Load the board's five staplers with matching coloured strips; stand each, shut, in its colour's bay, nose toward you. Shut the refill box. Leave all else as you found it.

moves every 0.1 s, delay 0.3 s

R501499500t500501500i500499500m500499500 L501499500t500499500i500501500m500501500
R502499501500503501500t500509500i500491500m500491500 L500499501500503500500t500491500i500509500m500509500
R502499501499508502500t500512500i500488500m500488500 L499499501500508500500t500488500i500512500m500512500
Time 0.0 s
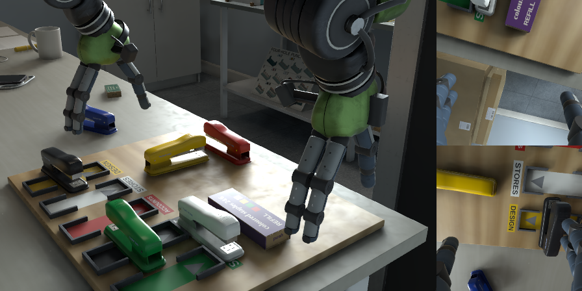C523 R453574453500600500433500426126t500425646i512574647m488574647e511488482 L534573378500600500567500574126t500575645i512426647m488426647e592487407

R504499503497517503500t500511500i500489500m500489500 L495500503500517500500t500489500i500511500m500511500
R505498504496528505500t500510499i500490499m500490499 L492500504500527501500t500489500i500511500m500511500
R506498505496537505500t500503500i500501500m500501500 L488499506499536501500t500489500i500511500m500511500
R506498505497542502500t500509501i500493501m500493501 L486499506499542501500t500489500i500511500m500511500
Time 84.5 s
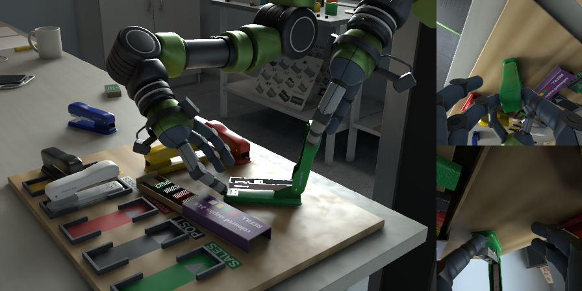C523 R500593435565576500508493599057t500461646i512535647m488535647e532550506 L537570421466593511458496409033t500523647i512459647m488486647e645547429

Rt500503500
hold
L500502501t500494496m500503500
Rt500501500 Lt500492494m500505499
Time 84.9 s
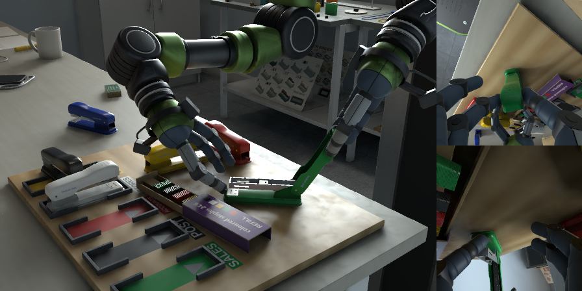C523 R500593435565576501508492599054t500464645i512535647m488535647e532550506 L543573420461591512458494409032t500522648i512459647m488487647e656542430

R499498501t500508500i500492500m500492500 Lt500491493m500508498
R496494502t500512500i500488500m500488500 Lt500489493m500512497
R488487502500497503500t500512500i500488500m500488500 Lt500488495m500516495
R480479501499493506500t500512500i500488500m500488500 Lt500488498m500519493
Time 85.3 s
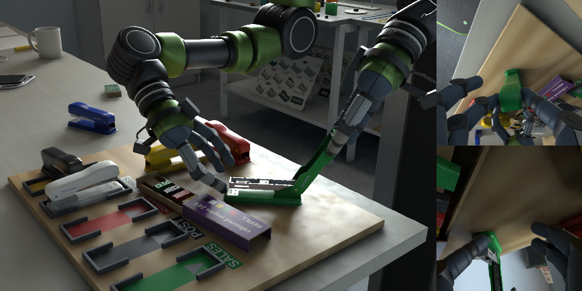C523 R500593435565576501508492599053t500465645i512535647m488535647e532550506 L543573420461591512458494409032t500521646i512459647m488484648e656542430

R476477499498486512500t500511500i500488500m500488500
R476482497497478518500t500511500i500488500m500488500
R479488495495472523500t500504499i500497499m500496499 Lt500501502m500507497
R481491493493468525500t500513495i500490496m500489496 Lt500502503m500512495
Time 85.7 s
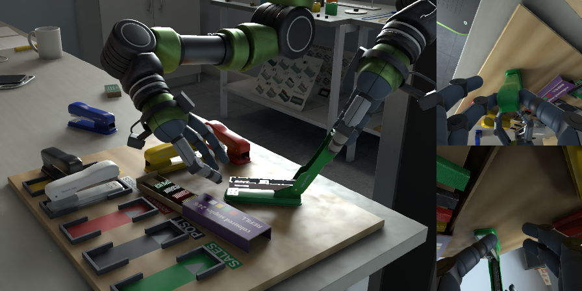C523 R497590436563577503505493600028t500478645i512523647m488523647e530549504 L543573420461591512458494409030t500519643i512459647m488483648e656542430

R483493494490467525500t500502499i500497499m500497499 Lm500516493
R483493494488467524500t500510496i500491497m500491497 Lt500498502m500519492
R483494495486468522500t500515492i500487495m500487495 Lt500493499m500519492
R484495496486470519500t500497502i500502501m500502501 Lt500487496
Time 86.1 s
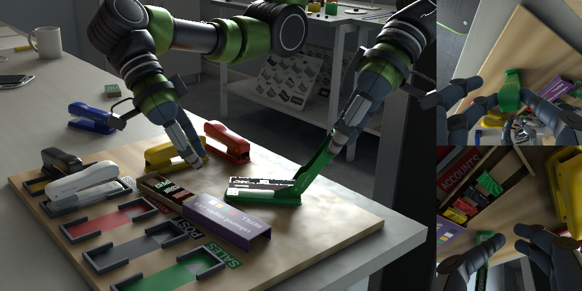C523 R489586434541590513478496597008t500488644i512513646m488512646e526548500 L543573420461591512458494409032t500521646i512459647m488484648e656542430

R486496497487474515500t500501500i500498500m500498500
R490496498489481511500t500490505i500506503m500506503
R494497499493487507500t500497501i500501501m500501501 Lt500493496m500500501
Rt500494503i500504502m500504502 Lt500489494m500499501
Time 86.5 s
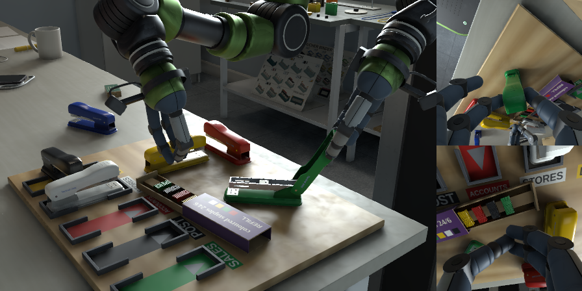C523 R482584432512599509445499583000t500497641i512505643m488505644e527548499 L543573420461592512458494409033t500525648i512459647m488489646e656542429

Lt500486492
Lt500484492m500506499
Lt500486494m500513496
Lt500489498m500517494
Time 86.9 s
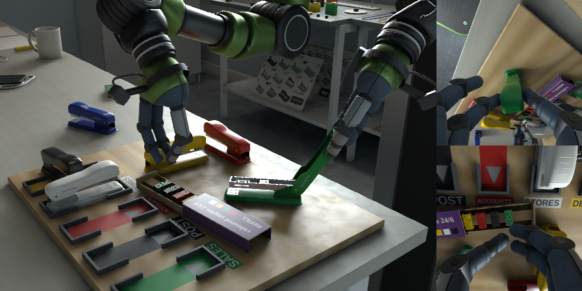C523 R479583431501600500430500572001t500491644i512509645m488508646e528548500 L543573420461591512458494409032t500522646i512459647m488485648e656542429

R500501501
R499504499
R497508498499500501500
R495513496
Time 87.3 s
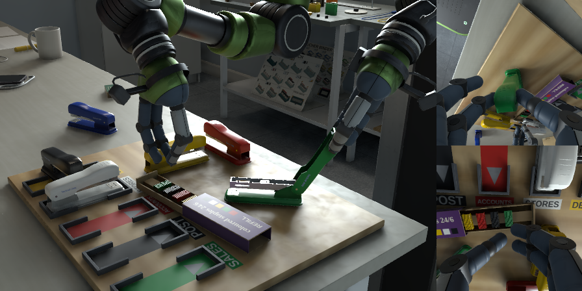C523 R479583431501600500430500571005t500488645i512510646m488510646e528548500 L543573420461591512458494409029t500515643i512459647m488480649e656542430

R494517495
R495517496
R497515498
R499512500
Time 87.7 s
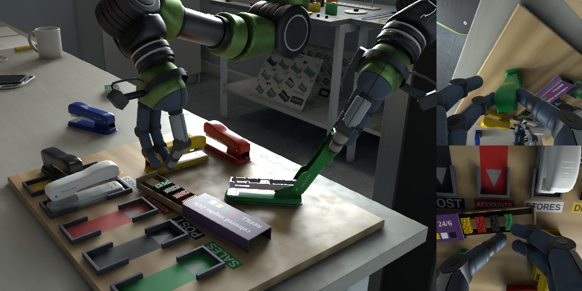C523 R478585431500600500430500571005t500488645i512510646m488510646e528548500 L543573420461591512458494409029t500515644i512459647m488480649e656542430

R500509501 Lt500507503
Lt500510504
Lt500512504
Lt500505502
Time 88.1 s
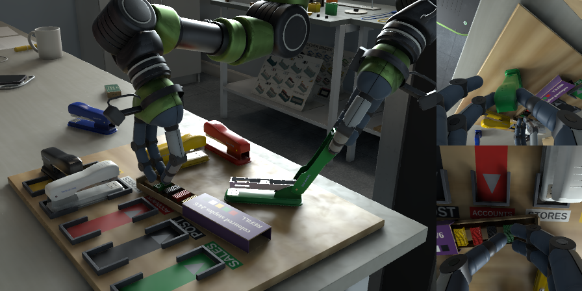C523 R477591429500600500430500571005t500488645i512510646m488510646e527548499 L543573420461591512458494409029t500515644i512459647m488480649e656542429

R501500500 Lt500495499m500510496
Lt500485495
hold
Rt500505500i500496500m500495500 Lt500488496
